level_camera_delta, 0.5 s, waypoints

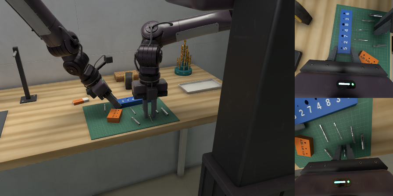R 5 424 707, 0 100 0, 98 0 22, 16. L -121 417 779, 53 82 23, 40 0 -92, 40. Base. Camera 1239, 0 46 89, 100 1 0

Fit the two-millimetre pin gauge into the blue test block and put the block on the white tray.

R492476517501486500501 L484477501500500500490 B500500500
